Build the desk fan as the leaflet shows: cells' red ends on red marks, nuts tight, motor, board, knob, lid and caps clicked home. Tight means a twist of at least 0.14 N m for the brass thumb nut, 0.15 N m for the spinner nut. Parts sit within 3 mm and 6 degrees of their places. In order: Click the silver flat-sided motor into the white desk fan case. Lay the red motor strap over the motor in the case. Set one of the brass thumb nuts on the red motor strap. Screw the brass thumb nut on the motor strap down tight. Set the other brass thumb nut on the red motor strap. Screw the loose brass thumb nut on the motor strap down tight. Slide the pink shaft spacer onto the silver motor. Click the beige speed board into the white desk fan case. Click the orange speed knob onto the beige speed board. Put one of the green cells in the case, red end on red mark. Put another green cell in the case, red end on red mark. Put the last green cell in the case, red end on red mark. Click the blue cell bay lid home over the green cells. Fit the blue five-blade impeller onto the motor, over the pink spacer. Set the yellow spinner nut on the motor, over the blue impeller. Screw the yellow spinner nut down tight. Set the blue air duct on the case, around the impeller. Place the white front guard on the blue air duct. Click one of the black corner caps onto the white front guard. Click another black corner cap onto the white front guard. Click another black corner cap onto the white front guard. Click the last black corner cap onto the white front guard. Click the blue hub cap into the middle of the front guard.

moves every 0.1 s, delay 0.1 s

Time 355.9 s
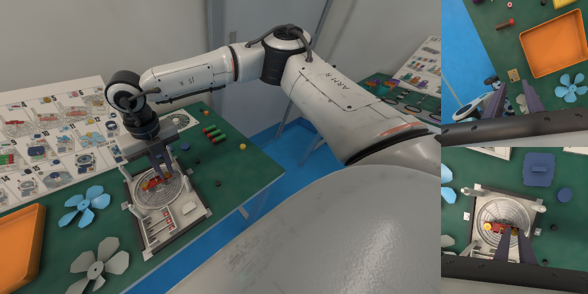C546 R459599316500600500584500554017e531522332 L399580236500600500464500593039e382529165 E466546

R500500499500559500500
R500500499500559500500
R500500500500559500500e500492498
R500500500500559500500
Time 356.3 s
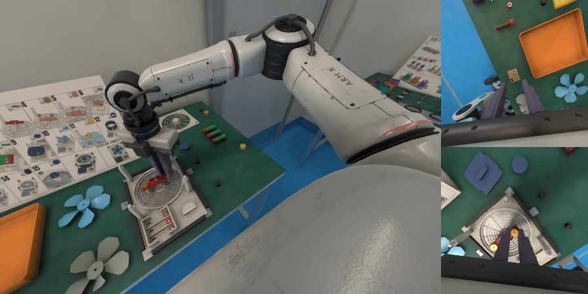C546 R459599316500600500595500468017e531518331 L399580236500600500464500593039e382529165 E466546

R500500500500559500500
R500500500500559500500e498489496
R500500500500559500500
R500500500500559500500
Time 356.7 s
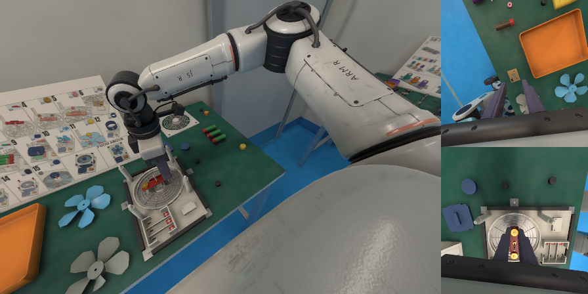C546 R459599316500600500534500406017e531514330 L399580236500600500464500593039e382529165 E466546

R500500500500559500500
R500500500500558500500
R500500500500558500500e497488494
R500500500500559500500
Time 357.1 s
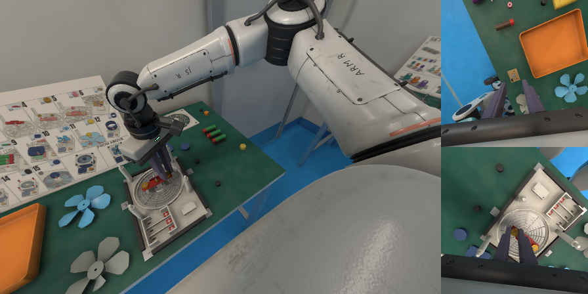C546 R459599316500600500449500414017e530510328 L399580236500600500464500593039e382529165 E466546

R500500500500559500500
R500500500500559500500
R500500500500559500500e495485491
R500500500500559500500
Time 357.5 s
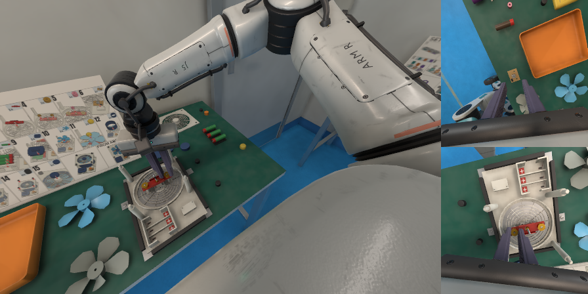C546 R459599316500600500401500487017e529505325 L399580236500600500464500593039e382529165 E466546

R500501500500559500500
R500501500500559500500
R500501500500559500500
R500501500500559500500
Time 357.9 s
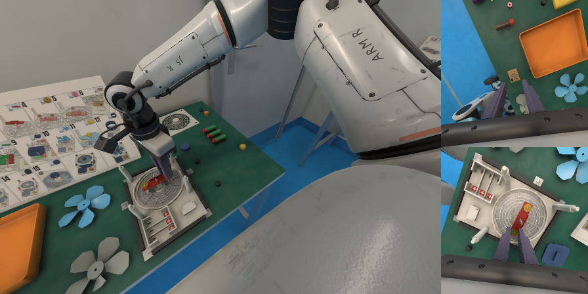C546 R459599316500600500428500569017e526499321 L399580236500600500464500593039e382529165 E466546

R500501500500545499500
R500501500500521499500
R500500500500506500500
hold
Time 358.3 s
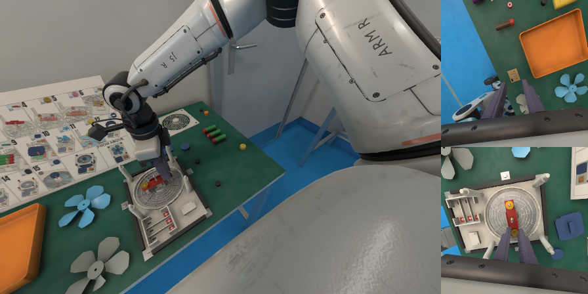C546 R459599316500600500472500596017e524495317 L399580236500600500464500593039e382529165 E466546

hold
R500500500500499500510
hold
hold
hold
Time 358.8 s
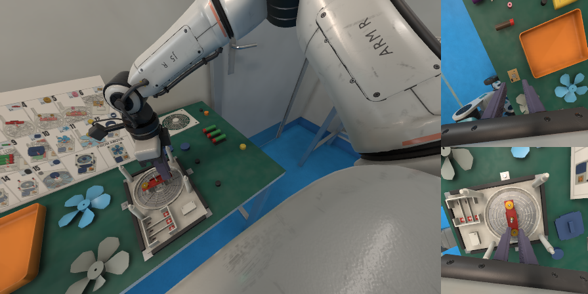C546 R459599316500600500472500596017e524495317 L399580236500600500464500593039e382529165 E466546

hold
hold
R500500500500488500500
R500498500500467500500
R500498500500453500500
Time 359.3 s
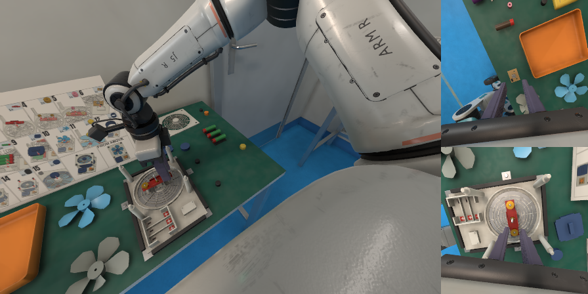C546 R459599316500600500465500594027e524495318 L399580236500600500464500593039e382529165 E466546

R500499500500448500500
R500500500500447500500
R500500500500448500500e504510508
R500500500500448500500
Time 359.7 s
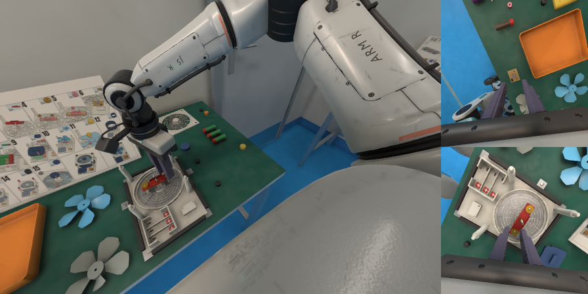C546 R459599316500600500410500545027e527501322 L399580236500600500464500593039e382529165 E466546

R500500500500447500500
R500501501500448500500
R500500500500448500500
R500500500500448500500
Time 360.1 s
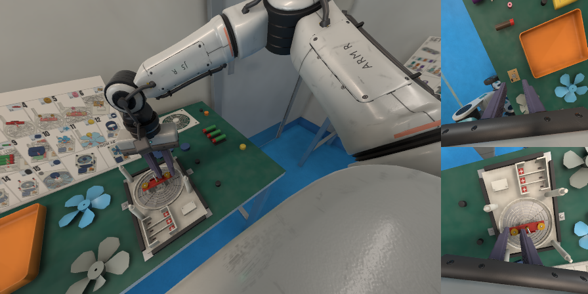C546 R459599316500600500405500467027e529506326 L399581236500600500464500593039e382529165 E466546

R500500500500447500500e503508504
R500500500500447500500
R500500500500448500500
R500500500500448500500
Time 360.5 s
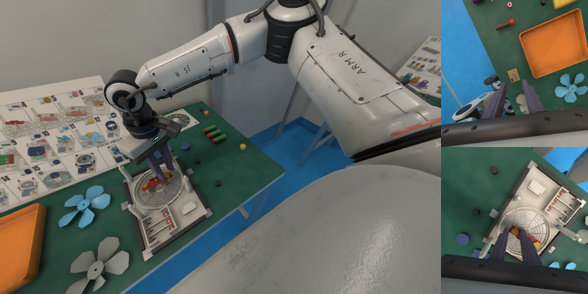C546 R459599316500600500458500409027e530510328 L399580236500600500464500593039e382529165 E466546

R500501500500448500500
R500500500500448500500e501507503
R500500499500447500500
R501500501500447500500
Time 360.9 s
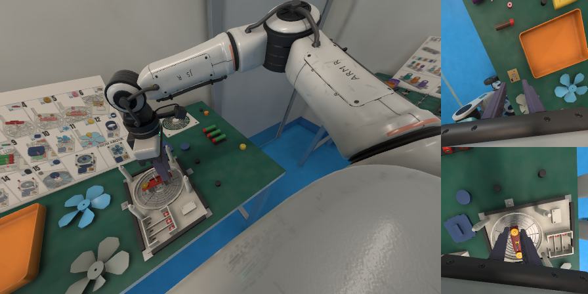C546 R459599316500600500535500406027e531514329 L399580236500600500464500593039e382529165 E466546

R502501505499448500500
R503501506500460500500
R502503503500481499500
R500503500500495499500
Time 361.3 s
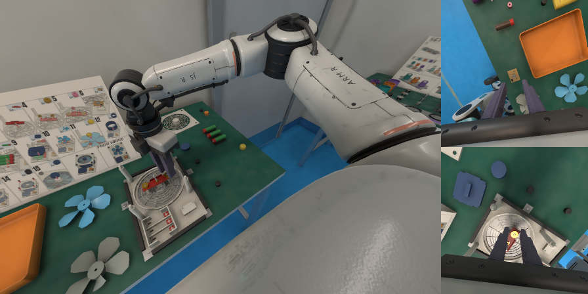C546 R460599317500600500588500453027e532518331 L399581236500600500464500593039e382529165 E466546

R500504500
R500503500500500500472
hold
hold
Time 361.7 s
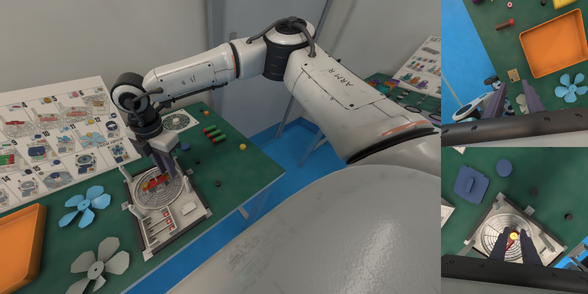C546 R460601317501600500590499457027e532519331 L399581236500600500464500593039e382529165 E466546

hold
hold
hold
R501500500500511500500e501496499
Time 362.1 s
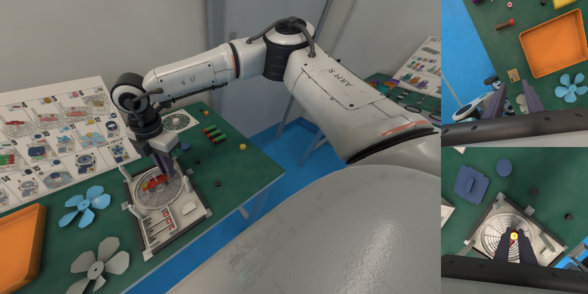C546 R460601317501600500590499457017e532519331 L399581236500600500464500593039e382529165 E466546

R502500499500529500500
R502500498500542500500
R502500498500545500500
R501500497500546500500e500490497
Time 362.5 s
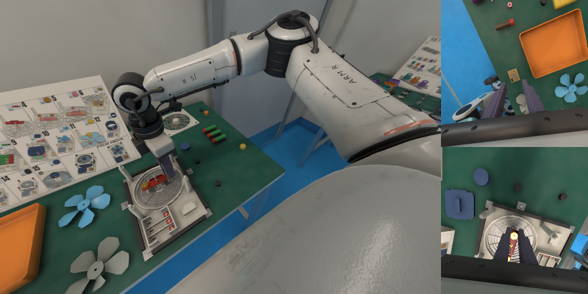C546 R460600317500600499562499421017e532517331 L399580236500600500464500593039e382529165 E466546

R501500497500546500500
R500500498500535500510
R500500499500517500500
hold
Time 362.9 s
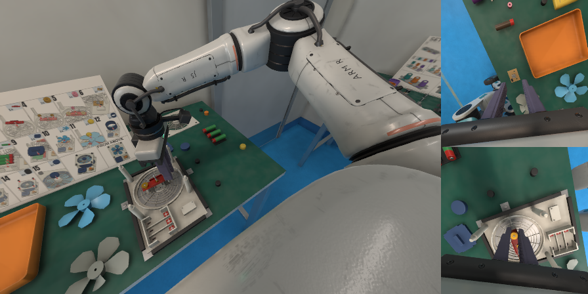C546 R461600316500600499509499400017e532514330 L399580236500600500464500593039e382529165 E466546

hold
hold
hold
R500500501500489500500
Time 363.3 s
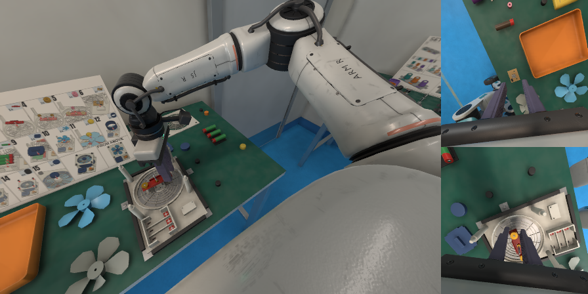C546 R461600316500600499508499400027e532513330 L399580236500600500464500593039e382529165 E466546

R500500502500471500500
R499500503500459500500
R499501503500455500500
R498501502500454500500e499505501
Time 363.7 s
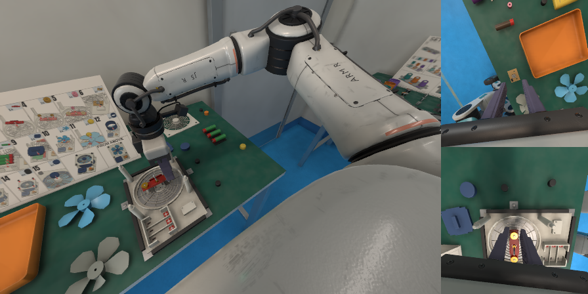C546 R460600317500600499551499414027e532516330 L399580236500600500464500593039e382529165 E466546

R498500502500454500500
R498500501500464500472
R499500501500483500500
hold
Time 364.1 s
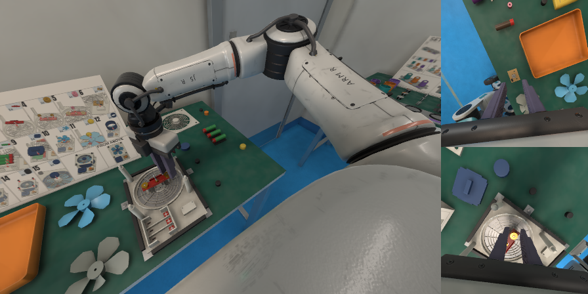C546 R460600317500600499590499456027e532518331 L399580236500600500464500593039e382529165 E466546

hold
hold
hold
R500500499500510500500
R501500498500529500500
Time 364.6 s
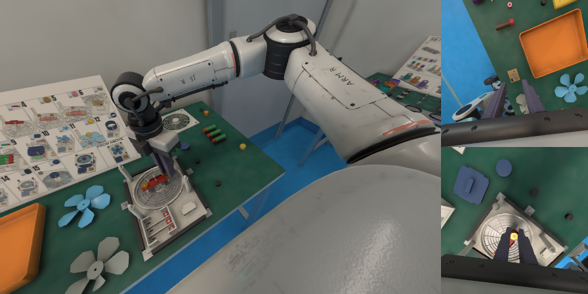C546 R460600317500600500590499457017e532518331 L399580236500600500464500593039e382529165 E466546

R502500498500542500500
R502500498500545500500e501491498
R502500497500546500500
R501500497500546500500
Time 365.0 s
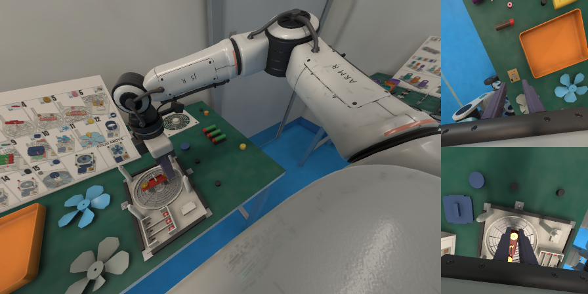C546 R460600317500600499555500416017e532516331 L399580236500600500464500593039e382529165 E466546

R501500498500535500510
R500500499500517500500
R500500500500505500500
hold
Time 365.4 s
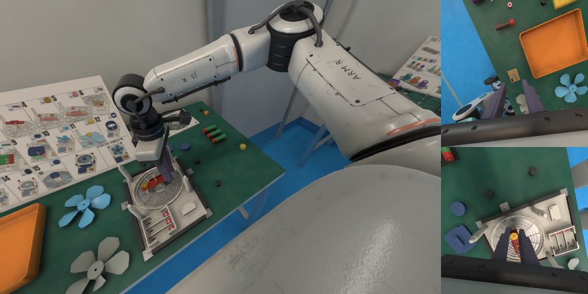C546 R461601316500600500509500400028e532514330 L399580236500600500464500593039e382529165 E466546

R500500501500490500500
R500500502500471500500
R499500503500458500500
R499500503500454500500e499505501
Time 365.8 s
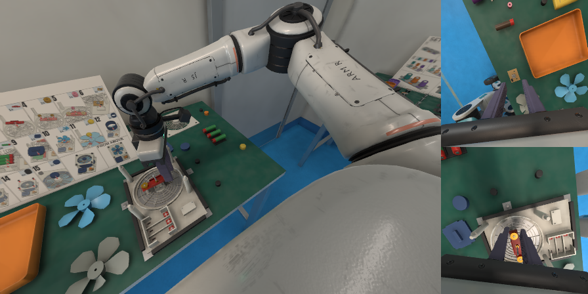C546 R461600316500600500528500404027e532515330 L399580236500600500464500593039e382529165 E466546

R498500502500454500500
R498500502500454500500
R498500501500465500472
R499500501500483500500
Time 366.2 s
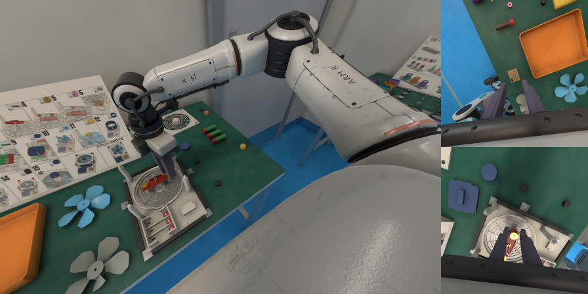C546 R460600317500600500583500444027e532518331 L399580236500600500464500593039e382529165 E466546

hold
hold
hold
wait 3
R501500499500520500500
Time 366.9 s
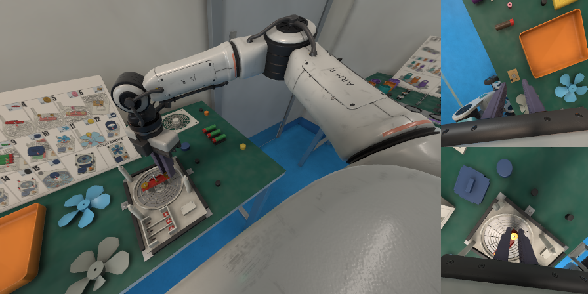C546 R460600318500600500590500457017e532519331 L399580236500600500464500593039e382529165 E466546

R502500498500539500500
R500500500500498500500
hold
hold
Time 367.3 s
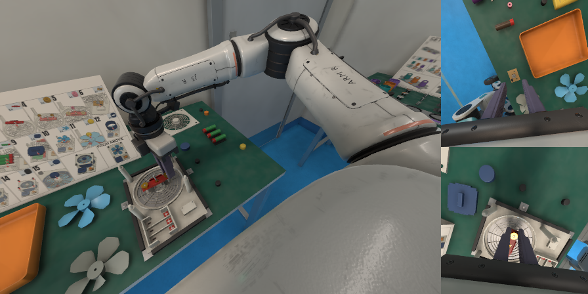C546 R460600317500600500581500442017e532518331 L399580236500600500464500593039e382529165 E466546

hold
hold
R501500499500516500500
R502500498500532500500
